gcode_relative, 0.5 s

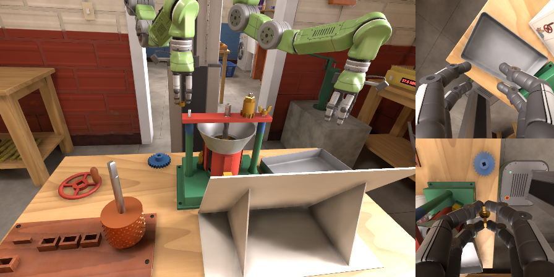R 384 -75 249, 0 0 -100, -100 -3 0, 0, tips 19 -8 146, 18 7 146, -18 8 146, -18 -7 146. L 472 432 221, 0 0 -100, 65 -76 0, 43, tips 18 30 147, 18 -29 146, -18 -29 146, -18 29 147. Base. Camera 1051 -90 490, -85 14 -50, 13 99 5

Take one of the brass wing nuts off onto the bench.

T1 G91 G1 X-15.2 Y-4.2 Z-113.2 A-0.1 B-0.3 C-1.2 S0.0
T2 G91 G1 X0.0 Y0.0 Z0.0 A0.0 B0.0 C0.0 S42.2
